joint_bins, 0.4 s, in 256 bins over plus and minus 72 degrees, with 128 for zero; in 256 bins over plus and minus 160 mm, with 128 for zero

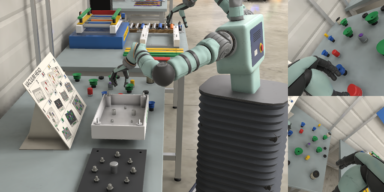R joints 136 41 -72 118 -123 116 -110, 341 36 338, 0 0 -100, 100 0 0, 81, tips 13 -10 103, 18 89 104, 3 90 105. L joints 36 75 -27 120 74 -87 83, 499 327 89, 0 0 -100, -99 -13 0, 35, tips 13 -15 104, 20 -63 105, 5 -63 105. Torso joints 215. Base. Camera -455 1877 750, 44 -82 -37, -88 -47 0

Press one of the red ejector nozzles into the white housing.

128 128 128 128 128 128 128 255 128 128 128 128 128 128 128 128 128 128 128 128 128 128 128 128 129 127 132 128 128 125 128 128 126 129 128 128 128 128
